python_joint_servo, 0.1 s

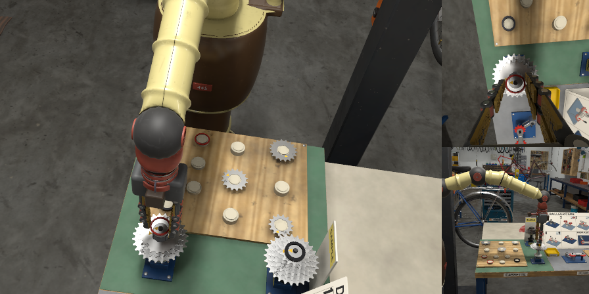R joints 2 50 10 51 0 69 0, 823 -32 167, -1 1 -100, 5 100 1, 40. Torso joints 266. Base. Camera 1315 48 1023, -64 2 -77, -8 99 10
arm.servo_j([0.044, 0.868, 0.171, 0.898, 0.008, 1.203, 0.004])
arm.gripper.move(0.040)
torso.move(0.266)
base.move(0.000, 0.000, 0.000)

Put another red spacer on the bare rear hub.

arm.servo_j([0.043, 0.867, 0.177, 0.902, 0.007, 1.186, 0.005])
arm.gripper.move(0.033)
